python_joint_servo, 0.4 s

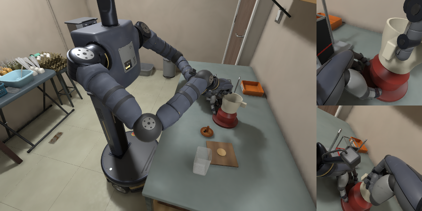R joints 64 19 -70 94 47 -49 22, 577 100 970, 21 25 -95, 59 74 33, 0, tips 21 44 80, 18 46 124, 6 44 74, -10 40 66, -22 39 60. L joints 41 41 -67 103 2 -57 129, 606 129 845, 45 -55 -70, -78 -63 -1, 44, tips 19 -7 125, 17 -88 126, 7 -44 73, -10 -41 64, -21 -40 58. Torso joints 694. Base. Camera 518 -604 1428, -29 71 -64, 93 37 -2
right.servo_j([1.119, 0.323, -1.213, 1.642, 0.819, -0.859, 0.389])
right.gripper.move(0.000)
right.move_thumb(0.021, 0.044, 0.080)
right.move_index(0.018, 0.046, 0.124)
right.move_middle(0.006, 0.044, 0.074)
right.move_ring(-0.010, 0.040, 0.066)
right.move_little(-0.022, 0.039, 0.060)
left.servo_j([0.711, 0.714, -1.169, 1.805, 0.029, -0.989, 2.243])
left.gripper.move(0.044)
left.move_thumb(0.019, -0.007, 0.125)
left.move_index(0.017, -0.088, 0.126)
left.move_middle(0.007, -0.044, 0.073)
left.move_ring(-0.010, -0.041, 0.064)
left.move_little(-0.021, -0.040, 0.058)
torso.move(0.694)
base.move(0.000, 0.000, 0.000)

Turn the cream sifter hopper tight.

right.servo_j([1.200, 0.103, -1.214, 1.220, 0.966, -0.752, 0.171])
right.move_index(0.018, 0.047, 0.124)
right.move_middle(0.006, 0.043, 0.074)
right.move_ring(-0.010, 0.040, 0.067)
right.move_little(-0.022, 0.038, 0.060)
left.servo_j([0.709, 0.708, -1.174, 1.792, 0.036, -0.990, 2.240])
left.gripper.move(0.046)
left.move_thumb(0.015, -0.005, 0.125)
left.move_index(0.015, -0.088, 0.126)
base.move(0.000, 0.000, 0.001)
